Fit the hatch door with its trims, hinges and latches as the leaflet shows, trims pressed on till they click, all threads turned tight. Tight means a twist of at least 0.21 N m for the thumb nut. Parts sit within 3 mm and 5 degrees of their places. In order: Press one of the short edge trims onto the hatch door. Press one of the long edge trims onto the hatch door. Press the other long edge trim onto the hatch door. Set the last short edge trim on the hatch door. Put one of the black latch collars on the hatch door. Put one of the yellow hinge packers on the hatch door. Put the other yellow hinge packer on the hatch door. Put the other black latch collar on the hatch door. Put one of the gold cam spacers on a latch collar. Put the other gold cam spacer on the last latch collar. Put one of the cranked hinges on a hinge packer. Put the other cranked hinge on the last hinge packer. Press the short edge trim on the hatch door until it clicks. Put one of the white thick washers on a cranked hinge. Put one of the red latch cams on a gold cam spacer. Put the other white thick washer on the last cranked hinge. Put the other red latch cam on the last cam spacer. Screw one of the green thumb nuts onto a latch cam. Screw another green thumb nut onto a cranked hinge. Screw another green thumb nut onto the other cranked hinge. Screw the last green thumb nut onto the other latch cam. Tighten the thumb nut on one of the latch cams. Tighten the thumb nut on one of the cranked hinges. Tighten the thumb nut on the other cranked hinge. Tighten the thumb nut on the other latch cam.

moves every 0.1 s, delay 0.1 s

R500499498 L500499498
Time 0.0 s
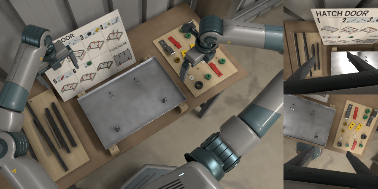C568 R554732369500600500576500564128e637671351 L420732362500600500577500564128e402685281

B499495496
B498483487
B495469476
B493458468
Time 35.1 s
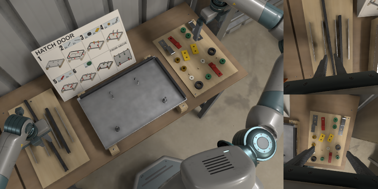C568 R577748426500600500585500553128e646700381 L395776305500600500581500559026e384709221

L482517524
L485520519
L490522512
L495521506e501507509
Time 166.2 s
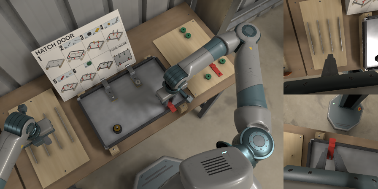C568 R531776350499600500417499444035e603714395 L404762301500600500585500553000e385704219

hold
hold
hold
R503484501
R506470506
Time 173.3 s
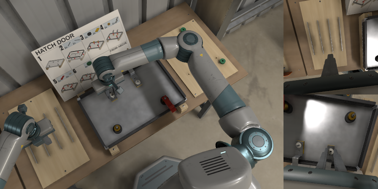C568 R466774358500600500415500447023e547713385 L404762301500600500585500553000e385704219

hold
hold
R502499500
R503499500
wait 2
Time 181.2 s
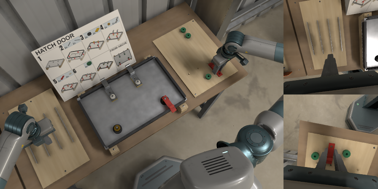C568 R597793399500600500417500444023e673715360 L404762302500600500585500553000e385704219

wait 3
R499483498
R495468496500496500500
R480458485501485500500e492493510
R462459472500472500500e480495521
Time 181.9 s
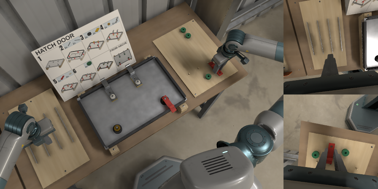C568 R597788399500600500418499443023e673714360 L404762302500600500585500553000e385704219

R447465462500461500500e467495532
R440471458500456500500
R437477456500453500500
R437480454500453500500
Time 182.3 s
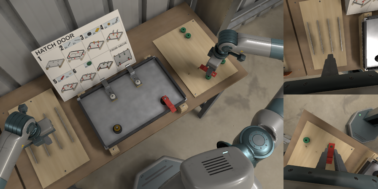C568 R581776388500600501447500415023e664712368 L404762302500600500585500553000e385704219

R436483453499452500500
R436485453499452500500e427495541 Le500499501
R436486454499452500500e420494538
R436487454500453500500e416493533
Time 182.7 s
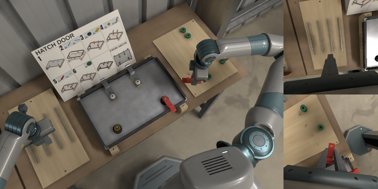C568 R556769371500600500509500400023e635711387 L404762302500600500585500553000e385704219

R436489454500453501500e410494526
R436490454500453501500e409494520
R436491454499453500500e406494513
R437492454499452500500
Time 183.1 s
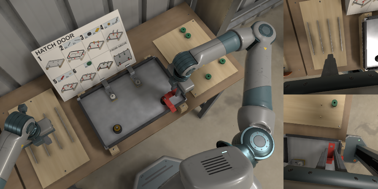C568 R536766357500600501556501417023e611709394 L404762302500600500585500553000e385704219

R437493454499452500500
R437494454500453501500
R437496454500453501500
R437497454500453501500
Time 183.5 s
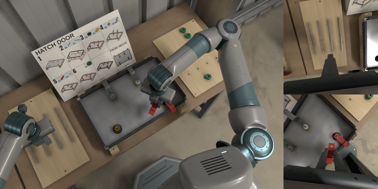C568 R513764342501600500592499462023e578708394 L404762301500600500585500553000e385704219

R437500455499453501500e420502473
R439502456499454501500
R444506460500458501500
R452509465500463501500
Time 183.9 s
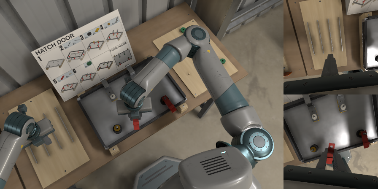C568 R488764324501600500597499524023e543708383 L404762301500600500585500553000e385704219

R465514474500472501500
R477516483500481501500
R489512492
R496506497500496501500
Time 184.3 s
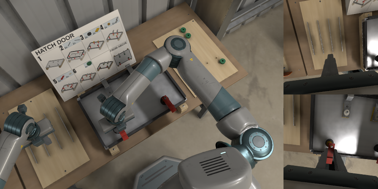C568 R477768316501600500585499552023e533711377 L404762301500600500585500553000e385704219

hold
hold
hold
hold
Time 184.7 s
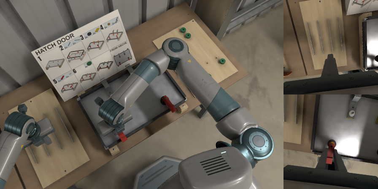C568 R475770315500600501583500556023e532712376 L404762301500600500585500553000e385704219

hold
R502499501
R503499501
hold
hold
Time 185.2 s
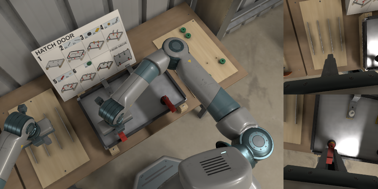C568 R475770315500600501583500555023e532712377 L404762301500600500585500553000e385704219

hold
R502499500499500500500
R502500500
R501502500
R501504500
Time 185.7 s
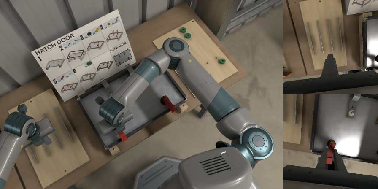C568 R476770315500600500583500556023e533713377 L404762301500600500585500553000e385704219

R501505500
R502504499
R502502500
hold
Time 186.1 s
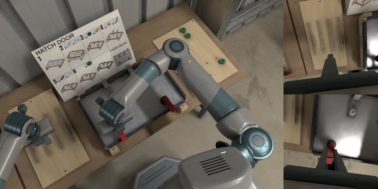C568 R476772315500600500583500555023e533714377 L404762301500600500585500553000e385704219

R501500500
hold
R501499499
hold
hold
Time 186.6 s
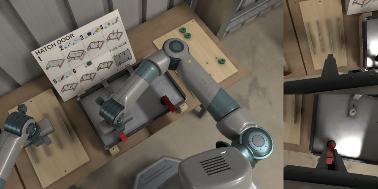C568 R476772315500600500583500555023e533714377 L404762301500600500585500553000e385704219

hold
R501498499
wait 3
R502502499
R502505499501499500500
R502508500
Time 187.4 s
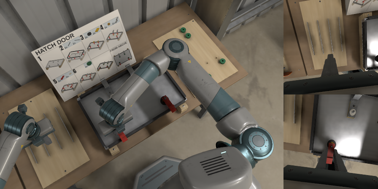C568 R476773315500600500583500555023e533714377 L404762301500600500585500553000e385704219

R501508500
R501507500
R501505500
hold
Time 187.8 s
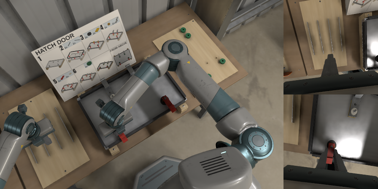C568 R476775315501600501583499556023e533716377 L404762301500600500585500553000e385704219

R501501499
hold
hold
R501500499500500500512
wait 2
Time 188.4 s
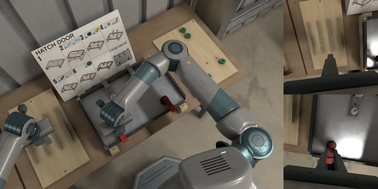C568 R475776315501600501583499556035e532716376 L404762301500600500585500553000e385704219

hold
R502499500
hold
hold
hold
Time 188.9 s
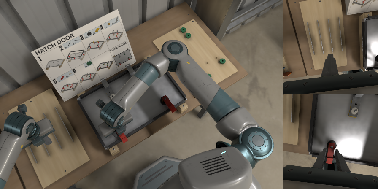C568 R476776315501600501583499556035e533717377 L404762301500600500585500553000e385704219

R504485501
R509471505
R524464516
R541467527500500500503
R555476536
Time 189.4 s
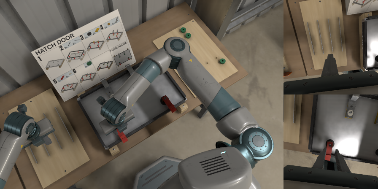C568 R480768318500600501583499556035e539710381 L404762301500600500585500553000e385704219

R562485541500500500504e571479533
R564493542e577481530
R564497542e581488526
R564500542e583502521
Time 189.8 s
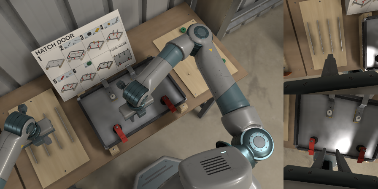C568 R501763332499600501583500556039e565705391 L404762302500600500585500553000e385704219

R564503542499500499504e586506515
R565506543
R565507543
R564509542
